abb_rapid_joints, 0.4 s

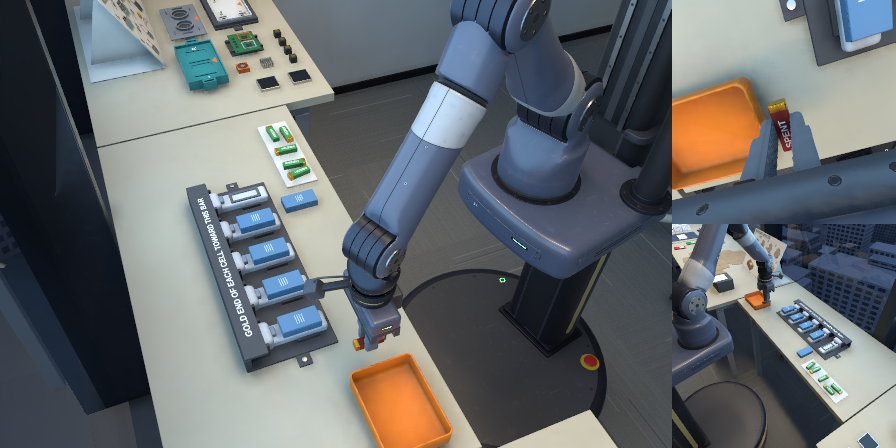R joints -11 49 90 -1 42 24, 504 88 71, -1 -1 -100, -21 -98 1, 15. Torso joints 530. Base. Camera 863 532 933, -38 -57 -73, -83 55 0
MoveAbsJ [-11.4,48.8,89.8,-0.7,42.0,24.2], vmax, fine, tool0;
g_MoveTo 15.0;
Set_torso [529.5];
Set_base [0.0,0.0,0.0];

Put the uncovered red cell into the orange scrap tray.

MoveAbsJ [-24.4,52.6,81.7,0.0,46.2,36.6], vmax, fine, tool0;
g_MoveTo 10.0;
Set_base [0.1,0.1,0.0];
